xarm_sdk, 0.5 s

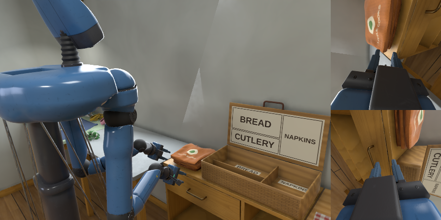R 482 -113 834, 82 2 -57, 57 2 82, 33. L 531 55 898, 82 -4 -57, -57 3 -82, 35. Base. Camera -348 -912 1547, 66 71 -27, 72 -69 -7
right.set_servo_cartesian([482.1, -113.2, 833.8, 124.9, 0.2, 91.4])
right.set_gripper_position(301)
left.set_servo_cartesian([531.0, 54.6, 898.2, -124.9, 0.0, -92.5])
left.set_gripper_position(314)
base.move(0.0, 0.0, 0.0)

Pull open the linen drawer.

right.set_servo_cartesian([494.6, -140.7, 744.6, 124.9, 0.2, 90.5])
left.set_servo_cartesian([531.3, 54.7, 897.9, -124.9, 0.0, -92.5])
